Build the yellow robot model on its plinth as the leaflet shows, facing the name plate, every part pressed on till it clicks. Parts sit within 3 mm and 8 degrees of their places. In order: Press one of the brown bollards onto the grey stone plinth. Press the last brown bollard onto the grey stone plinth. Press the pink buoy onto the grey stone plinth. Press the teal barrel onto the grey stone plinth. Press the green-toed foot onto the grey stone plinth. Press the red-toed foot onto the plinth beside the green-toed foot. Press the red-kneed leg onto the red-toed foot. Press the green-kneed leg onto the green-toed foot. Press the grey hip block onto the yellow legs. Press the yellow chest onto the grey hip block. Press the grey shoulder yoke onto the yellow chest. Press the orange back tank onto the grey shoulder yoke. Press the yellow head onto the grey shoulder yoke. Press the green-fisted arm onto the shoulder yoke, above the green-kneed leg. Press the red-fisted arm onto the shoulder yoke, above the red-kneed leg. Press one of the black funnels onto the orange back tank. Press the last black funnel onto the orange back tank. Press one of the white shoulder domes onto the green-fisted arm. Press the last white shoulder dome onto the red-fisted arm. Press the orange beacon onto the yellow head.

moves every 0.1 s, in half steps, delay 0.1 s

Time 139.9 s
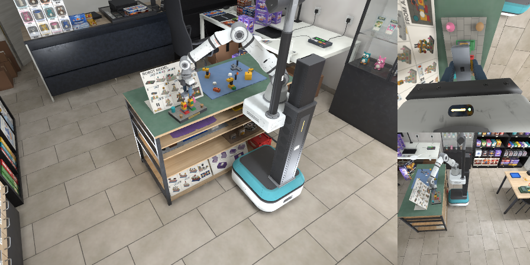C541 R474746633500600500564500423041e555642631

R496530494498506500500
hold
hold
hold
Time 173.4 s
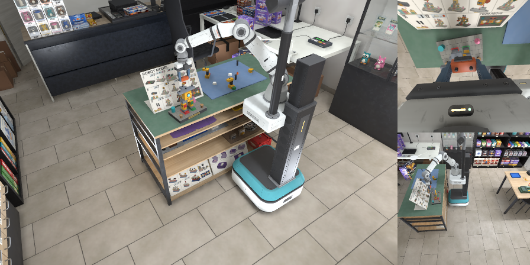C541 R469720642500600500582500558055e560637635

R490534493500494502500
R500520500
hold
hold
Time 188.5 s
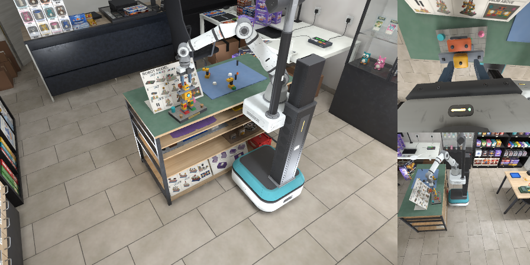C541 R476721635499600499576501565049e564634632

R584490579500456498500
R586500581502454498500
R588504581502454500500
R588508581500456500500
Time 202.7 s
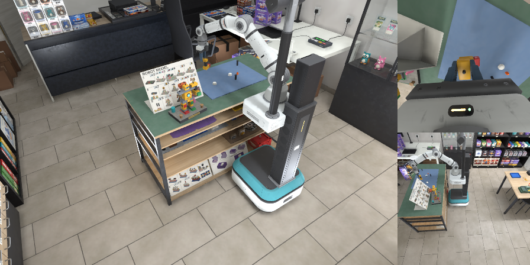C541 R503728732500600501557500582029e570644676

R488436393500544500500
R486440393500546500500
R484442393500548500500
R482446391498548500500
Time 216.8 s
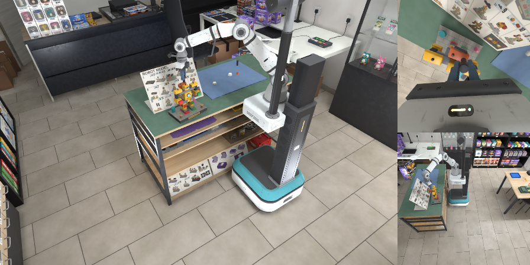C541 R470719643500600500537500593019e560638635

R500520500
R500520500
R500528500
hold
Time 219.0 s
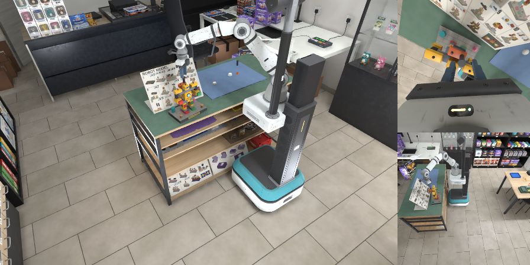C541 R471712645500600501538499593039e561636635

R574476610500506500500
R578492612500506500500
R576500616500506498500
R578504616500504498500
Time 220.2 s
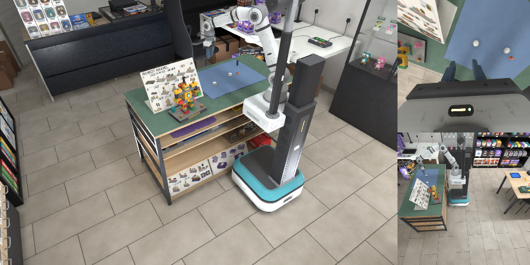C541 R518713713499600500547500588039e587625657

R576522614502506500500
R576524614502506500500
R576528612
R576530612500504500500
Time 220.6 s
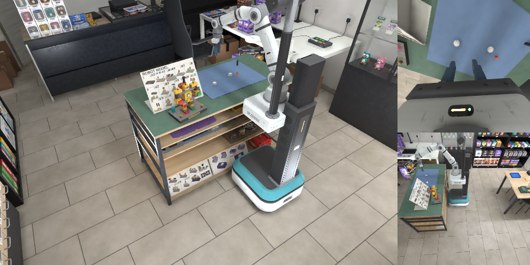C541 R533717735500600500550500586039e590627668

R576530612500506500500
R576532612502506500500
R574536612502506498500
R572538612
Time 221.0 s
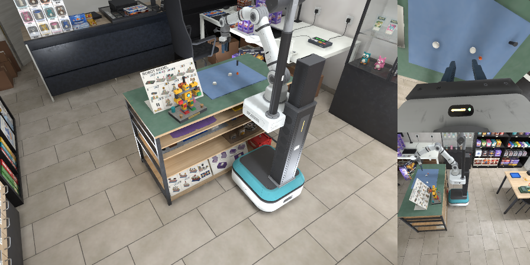C541 R549724758499600500553500585039e593633681

R572542610500504500500
R572546610502504500500
R572550608502506500500
R570554606502506500500
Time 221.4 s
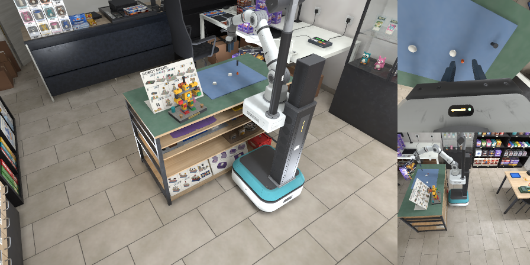C541 R564732780500600500556500583039e597644696

R569562602
R561570593502504500500
R550576577
R535574556
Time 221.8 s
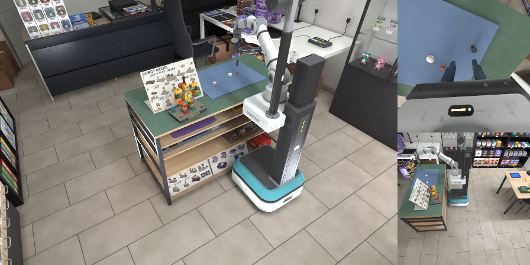C541 R578745799500600500558500581039e602660711

R520564533502502500500
R509544515
R502522504
R500506500500500500500
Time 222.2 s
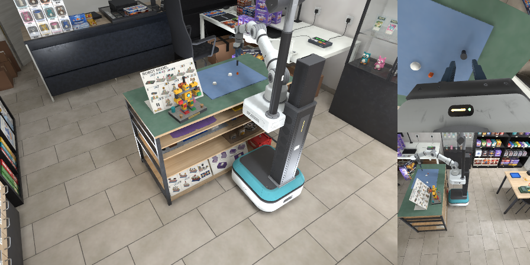C541 R582756805500600501559500581039e603672718

hold
hold
R498518500
R498540500
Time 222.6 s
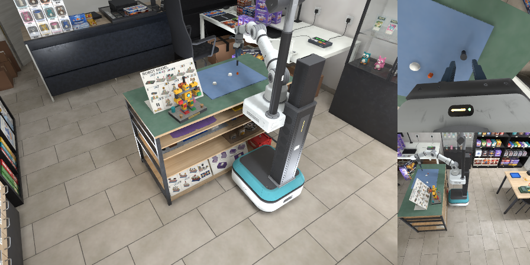C541 R581758805500600501559500581039e603673719

R498562500
R500564500
R500558498
R500542498
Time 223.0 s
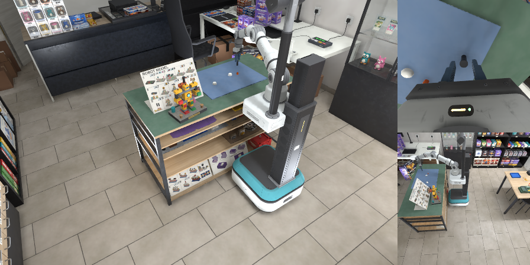C541 R581770805500600500559500581039e603679721

R500524500
hold
hold
hold
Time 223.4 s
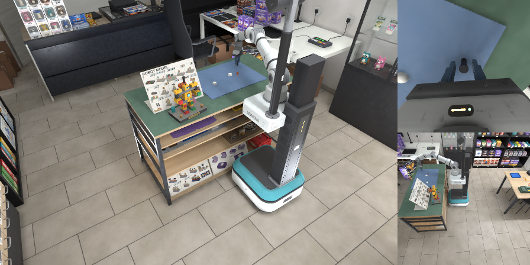C541 R581773805500600500559500581039e602680721

R500500498500500500461
hold
hold
R500498500
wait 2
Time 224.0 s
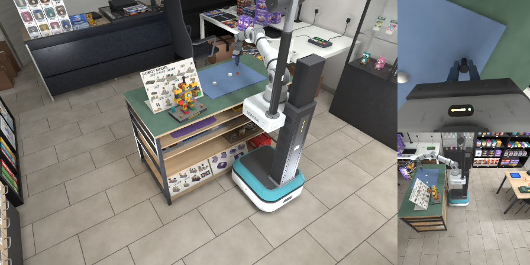C541 R581773805500600500559500581020e602680721

R500484500
R500456498
R493424488500498500500
R480398469500496500500
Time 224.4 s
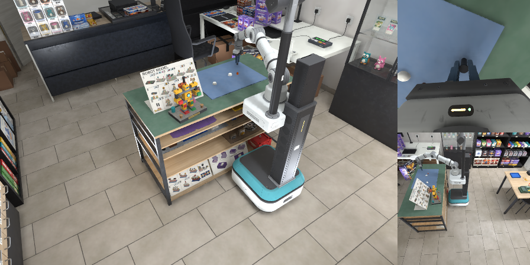C541 R581770805500600500559500581019e603678721

R465392448500492500500
R452396427500490500500
R444408415498490500500
R437416408498488500500
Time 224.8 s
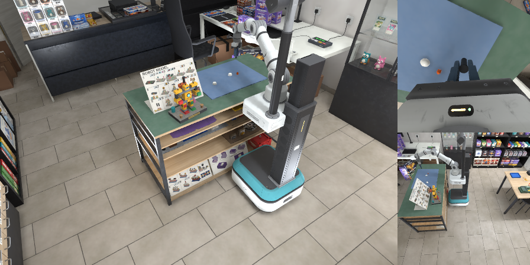C541 R575750796499600501555499583019e601661711

R435424404498488500500
R433430400500488500500
R433436398500488500500
R431440398498486500500
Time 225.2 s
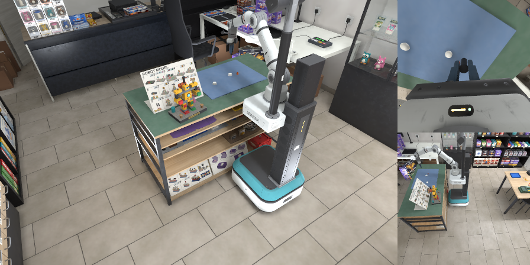C541 R562734777499600501549499587019e597645696

R429444398498486500500
R427448396498486500500
R428450394498486500500
R428452394498486500500
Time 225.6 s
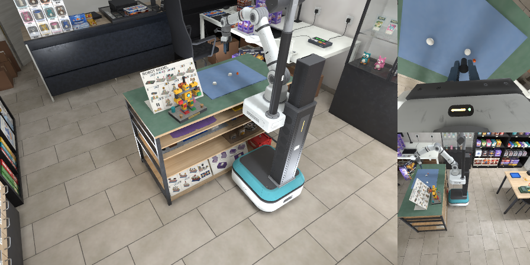C541 R548723757500600501540499592019e593634682

R428454394500486500500
R428456392500486500500
R426458392498486500500
R426462392498486500500
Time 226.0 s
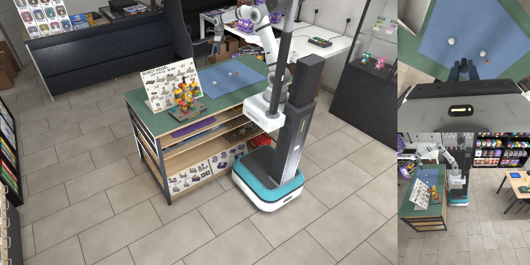C541 R533713736500600501531499595019e591628668

R426464394498486502500
R426466392500486502500
R426468390500484500500
R424472390498484500500
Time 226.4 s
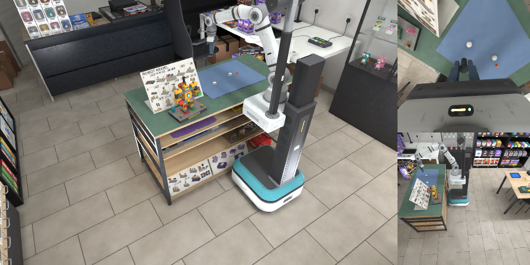C541 R518706714499600501522499598019e588625658

R424474390498486500500
R426474392498486502500
R426478390500486500500
R424482390500486500500
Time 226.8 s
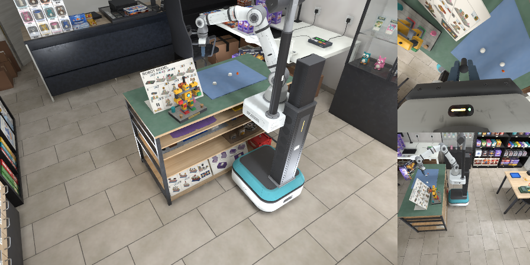C541 R502701693500600500511500599019e583625651

R422486388498486500500
R424490388498484502500
R424496388498484502500
R424502388500486500500
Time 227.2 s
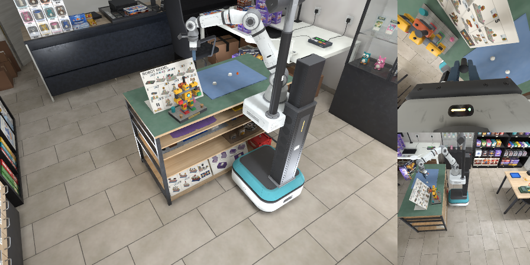C541 R487697670500600500501500600019e575628644

R424512390500486500500
R426526392500486500500
R435542404498486502500
R448562425498490502500
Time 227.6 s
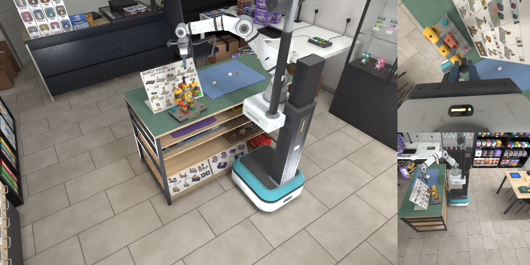C541 R471700648500600501491499600019e563635637

R468570454498494502500
R485566479
R496546494
R502522500500500500500
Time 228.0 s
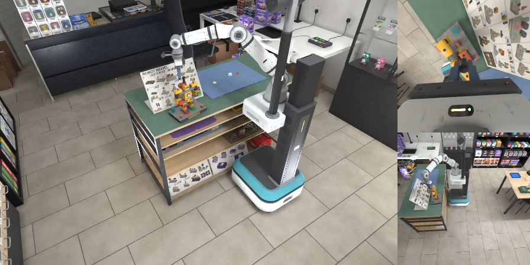C541 R463712638500600500486500599019e556641633

hold
hold
R500500500
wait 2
R500500500
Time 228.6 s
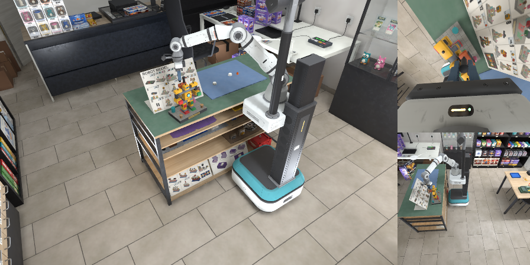C541 R463715637500600500486500599019e555642633

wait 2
R500510500
R500518502498498500500
R500522502
R500518502498500500500
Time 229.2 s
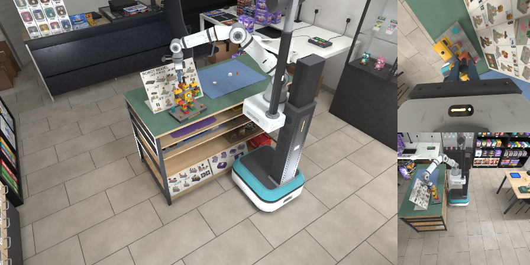C541 R463718638500600499485501599019e555642633

R502518500
R500520500
R500522500
R500528500
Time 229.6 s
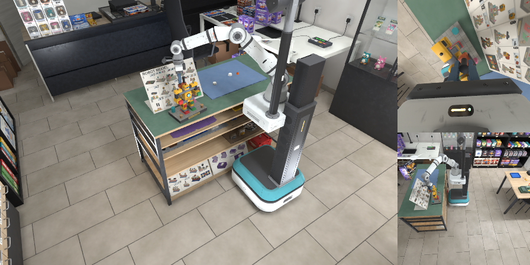C541 R463720638499600498486501599019e554642634

hold
hold
R500514500
R502504498
R500502500
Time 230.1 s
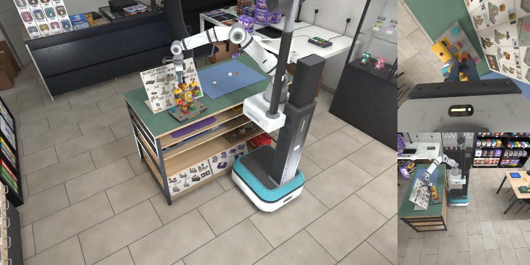C541 R463720638499600498486502599019e554643634

hold
hold
hold
R500502500500500500533
hold
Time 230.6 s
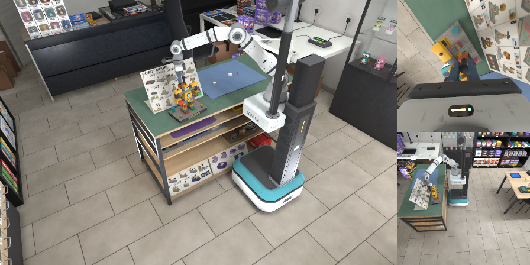C541 R463720638500600498486502599019e554643634

hold
hold
hold
hold
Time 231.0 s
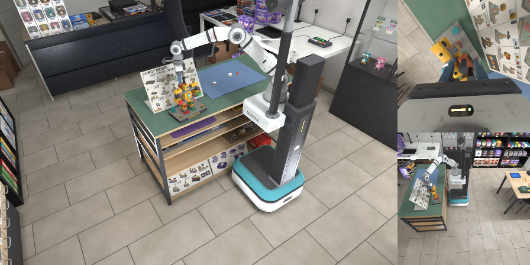C541 R463721638500600498486502599051e554643634

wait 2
R500486500
R500460500
R511440517500502500500
R532436546500508500500
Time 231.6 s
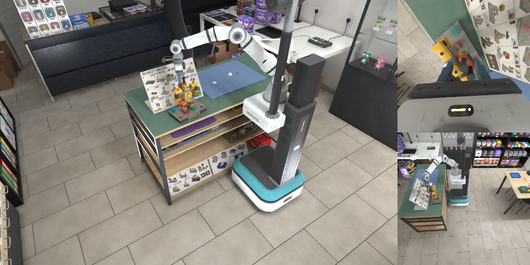C541 R463718638500600498486502599052e555642634

R554454577500512500500
R567478596502516500500
R573502602502518498500
R573516604500518498500
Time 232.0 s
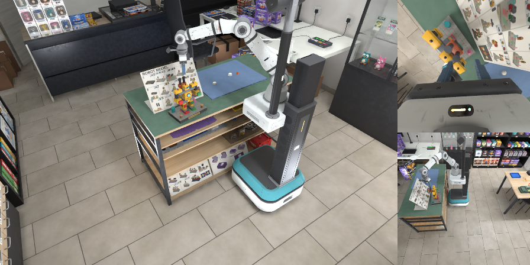C541 R473708651499600498493502600052e563635638

R571524604500518500500
R571528604502516500500
R571534600502516500500
R571538600502516498500
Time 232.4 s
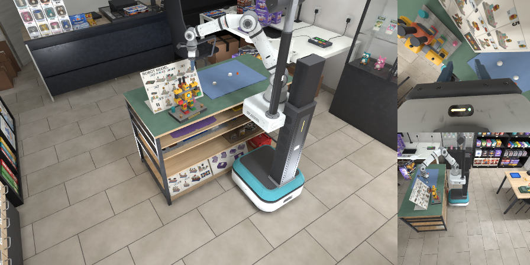C541 R487713671499600499505501600052e573629646

R571542600502518500500
R569548598502518500500
R567554596500516500500
R565558596500516498500
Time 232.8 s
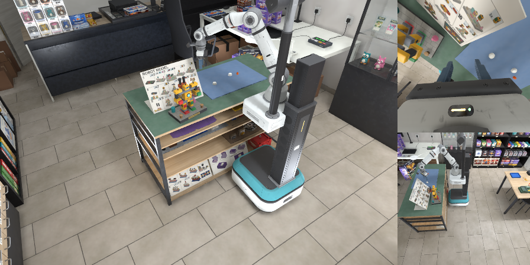C541 R503723693499600500519501598052e579628655

R563564592502516498500
R561570587502514500500
R560578581502514500500
R554586577500514500500
